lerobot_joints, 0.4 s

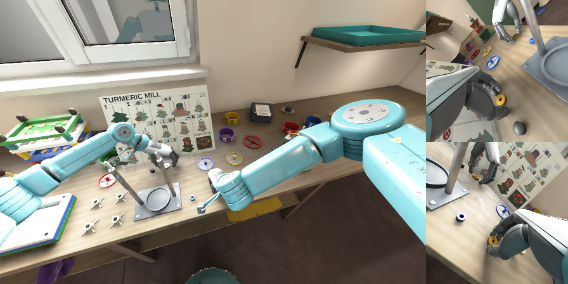R joints 98 14 -122 119 33 -71 110, 419 -10 16, 0 0 -100, 96 27 0, 18, tips 15 28 124, 24 62 126, 6 62 125. L joints 62 44 -60 82 92 -62 -51, 534 202 17, 0 0 -100, -26 97 0, 38, tips 15 -20 124, 24 -73 125, 7 -73 126. Torso joints 267. Base. Head 0 45. Camera 166 0 524, 71 0 -71, 0 -100 0
{"right_j1.pos": 98.3, "right_j2.pos": 14.2, "right_j3.pos": -121.6, "right_j4.pos": 118.8, "right_j5.pos": 33.1, "right_j6.pos": -71.0, "right_j7.pos": 109.6, "right_grip.pos": 19, "right_thumb_x.pos": 15.4, "right_thumb_y.pos": 28.1, "right_thumb_z.pos": 124.3, "right_index_x.pos": 23.7, "right_index_y.pos": 61.5, "right_index_z.pos": 125.8, "right_middle_x.pos": 6.3, "right_middle_y.pos": 61.5, "right_middle_z.pos": 125.0, "left_j1.pos": 61.6, "left_j2.pos": 43.8, "left_j3.pos": -60.2, "left_j4.pos": 82.3, "left_j5.pos": 91.6, "left_j6.pos": -62.4, "left_j7.pos": -50.7, "left_grip.pos": 39, "left_thumb_x.pos": 15.0, "left_thumb_y.pos": -20.2, "left_thumb_z.pos": 124.2, "left_index_x.pos": 23.7, "left_index_y.pos": -73.1, "left_index_z.pos": 125.3, "left_middle_x.pos": 6.8, "left_middle_y.pos": -73.0, "left_middle_z.pos": 125.6, "t1.pos": 266.9, "forward.pos": 0.0, "left.pos": 0.0, "turn_left.pos": 0.0, "pan.pos": 0.0, "tilt.pos": 45.0}

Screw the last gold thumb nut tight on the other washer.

{"right_j1.pos": 98.3, "right_j2.pos": 14.2, "right_j3.pos": -121.6, "right_j4.pos": 118.8, "right_j5.pos": 33.1, "right_j6.pos": -71.0, "right_j7.pos": 109.6, "right_grip.pos": 4, "right_thumb_x.pos": 17.0, "right_thumb_y.pos": 37.2, "right_thumb_z.pos": 122.3, "right_index_x.pos": 23.4, "right_index_y.pos": 55.6, "right_index_z.pos": 124.5, "right_middle_x.pos": 6.2, "right_middle_y.pos": 59.1, "right_middle_z.pos": 124.2, "left_j1.pos": 61.6, "left_j2.pos": 43.8, "left_j3.pos": -60.2, "left_j4.pos": 82.3, "left_j5.pos": 91.6, "left_j6.pos": -62.5, "left_j7.pos": -50.6, "left_grip.pos": 26, "left_thumb_x.pos": 15.0, "left_thumb_y.pos": -26.2, "left_thumb_z.pos": 124.2, "left_index_x.pos": 23.7, "left_index_y.pos": -66.1, "left_index_z.pos": 125.3, "left_middle_x.pos": 6.8, "left_middle_y.pos": -64.6, "left_middle_z.pos": 125.7, "t1.pos": 266.9, "forward.pos": 0.1, "left.pos": -0.2, "turn_left.pos": 0.0, "pan.pos": 0.1, "tilt.pos": 45.0}
